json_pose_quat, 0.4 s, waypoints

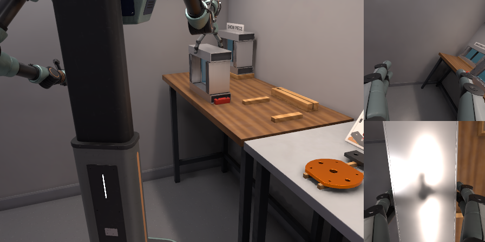R 674 -282 1126, 16 8 -98, 45 -89 0, 123, tips 0 -71 146, 12 69 147, -12 69 147. L 379 332 1057, 98 0 -20, 8 -94 34, 126, tips 0 75 145, 12 -74 147, -12 -74 147. Base. Camera -991 -405 1386, 92 15 -37, 15 -99 -4
{"right": {"position": [0.674, -0.282, 1.126], "rotation": [0.020, -0.969, -0.231, -0.087], "gripper": 0.123, "thumb": [0.000, -0.071, 0.146], "index": [0.012, 0.069, 0.147], "middle": [-0.012, 0.069, 0.147]}, "left": {"position": [0.379, 0.332, 1.057], "rotation": [0.111, 0.763, 0.140, 0.621], "gripper": 0.126, "thumb": [0.000, 0.075, 0.145], "index": [0.012, -0.074, 0.147], "middle": [-0.012, -0.074, 0.147]}, "base": [0.000, 0.000, 0.000]}

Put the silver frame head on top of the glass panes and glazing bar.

{"right": {"position": [0.674, -0.283, 1.139], "rotation": [0.021, -0.969, -0.230, -0.086], "gripper": 0.126, "thumb": [0.000, -0.075, 0.146], "index": [0.012, 0.074, 0.147], "middle": [-0.012, 0.074, 0.147]}, "left": {"rotation": [0.111, 0.762, 0.134, 0.623]}}
